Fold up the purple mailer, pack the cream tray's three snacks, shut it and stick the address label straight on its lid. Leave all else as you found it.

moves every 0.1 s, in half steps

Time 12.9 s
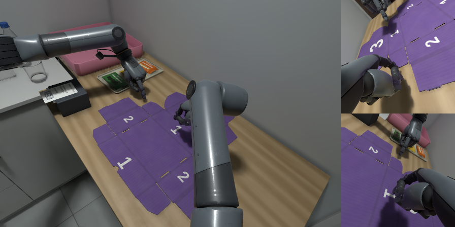C545 R525624358501600496455504589000t536577595i529607623m506540565r487538559e520584252 L472632419497600503415496553000t535423594i530390621m506460565r487463559e386577380

R499582513
R501566504499502499500
R500546500
R499530499501500499500
R499524499
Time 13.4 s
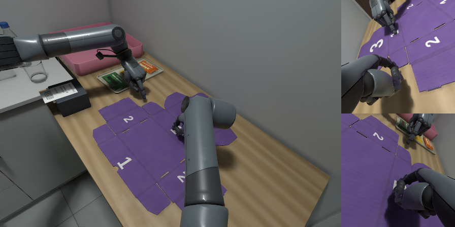C545 R526638359503600496455505589000t536577595i529607623m506540565r487538559e516588255 L472632419497600503415496553000t535423594i530390621m506460565r487463559e385577380

R500524497i500503498
Ri500503498
R500522500i500504497
R500520500i500504497
R499520499i500504496 L500502503
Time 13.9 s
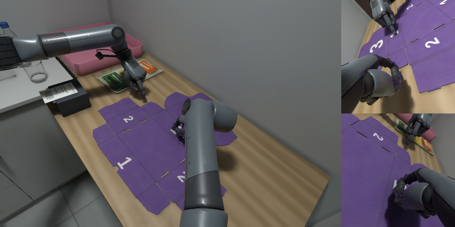C545 R526638359502600498455502589000t536577595i529608623m506540565r487538559e516589254 L472632418497600503415496553000t535423594i530390621m506460565r487463559e386577380

L500512503
Ri501504495 L501532501499500501500e506504497
Ri500503496 L504542499e508506497
Ri501506496 L508530497
Ri500501500 L509514494
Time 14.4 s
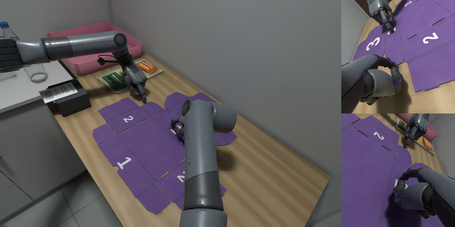C545 R525639359502600498455503589000t536577595i530615615m506540565r487538559e516590254 L473638418497600502415497553000t535423594i530390621m506460565r487463559e387578380

L510512490
Ri500497503 L511510489
Ri500497503
Ri500497502 L504510496496500499500
Ri500497502 L503508497486500489500
